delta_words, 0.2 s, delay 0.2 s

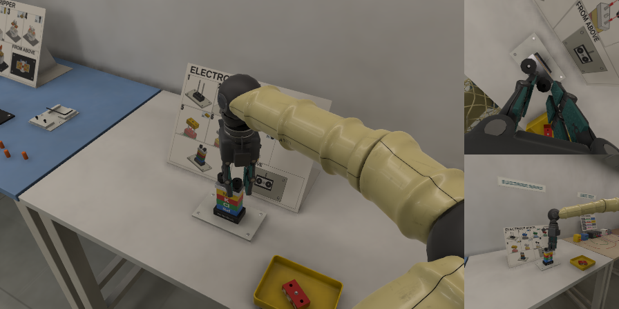R 17 603 618, 0 100 0, 99 0 13, 30. Base. Camera 744, 0 64 77, 100 -1 0

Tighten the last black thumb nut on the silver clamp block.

R right 9 away 4 ccw 39 close 30 B500500500
